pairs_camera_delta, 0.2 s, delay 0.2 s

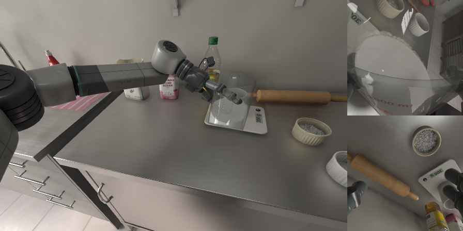R 506 -150 354, -6 65 76, -84 37 -39, 97, tips 0 -58 145, 12 57 147, -12 57 147. L 163 -39 446, 79 61 -4, -3 -3 -100, 105, tips 0 61 146, 12 -62 147, -12 -59 147. Camera 397, -8 -79 -60

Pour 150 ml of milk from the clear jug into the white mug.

R: position x=+0 y=+0 z=+0 rotation rx=+0.0 ry=+0.1 rz=-0.1 grip=+1 thumb thumb_x=+0 thumb_y=+0 thumb_z=+0 index index_x=+0 index_y=+0 index_z=+0 middle middle_x=+0 middle_y=+0 middle_z=+0 | L: position x=+0 y=-1 z=-1 rotation rx=-0.1 ry=+0.0 rz=+0.0 grip=-15 thumb thumb_x=+0 thumb_y=-37 thumb_z=-1 index index_x=+0 index_y=+32 index_z=+1 middle middle_x=+0 middle_y=+30 middle_z=+0
